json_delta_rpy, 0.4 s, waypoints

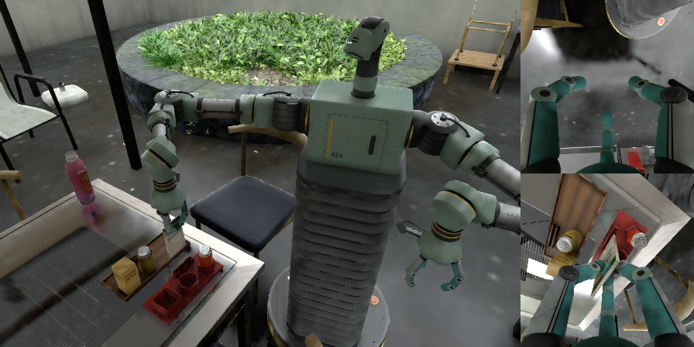R 390 -459 945, 0 -1 -100, 26 97 -1, 1, tips 0 -11 147, 6 4 146, -5 4 145. L 359 232 955, 0 0 -100, -98 -18 0, 70, tips 0 44 147, 37 -21 146, -37 -21 147. Base. Camera 1021 24 1660, -78 -26 -57, -32 95 -1

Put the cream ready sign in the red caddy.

{"right": {"position": {"x": -3.2, "y": 9.5, "z": -54.0}, "rotation": {"roll": 0.4, "pitch": 0.1, "yaw": 0.1}, "grip": 0.03, "thumb": {"thumb_x": 0.0, "thumb_y": 17.4, "thumb_z": -9.7}, "index": {"index_x": -14.1, "index_y": -13.7, "index_z": -12.0}, "middle": {"middle_x": 12.0, "middle_y": -14.0, "middle_z": -11.0}}, "left": {"position": {"x": 0.4, "y": -0.1, "z": 0.5}, "grip": 0.50, "thumb": {"thumb_x": 0.0, "thumb_y": 0.4, "thumb_z": -0.1}, "index": {"index_x": 0.1, "index_y": 0.1, "index_z": 0.2}, "middle": {"middle_x": -0.1, "middle_y": 0.1, "middle_z": 0.2}}, "base": {"forward": -0.1, "left": 0.0, "turn_left": 0.0}}
